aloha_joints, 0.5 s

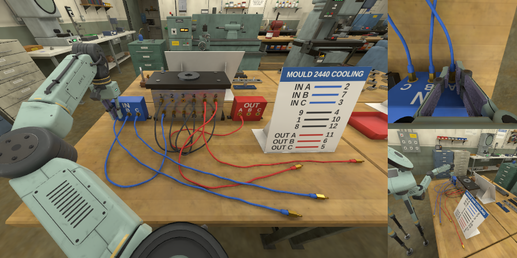R joints -51 106 78 61 -98 -109 0, 807 202 58, -2 1 -100, 24 97 1, 13. Torso joints 537. Base. Head -14 41. Camera 237 -21 405, 73 -19 -66, -25 -97 0
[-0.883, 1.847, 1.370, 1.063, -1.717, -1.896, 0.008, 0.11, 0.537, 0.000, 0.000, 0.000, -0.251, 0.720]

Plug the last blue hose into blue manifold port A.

[-0.909, 1.843, 1.357, 1.100, -1.717, -1.883, -0.008, 0.00, 0.537, 0.000, 0.000, 0.000, -0.252, 0.718]
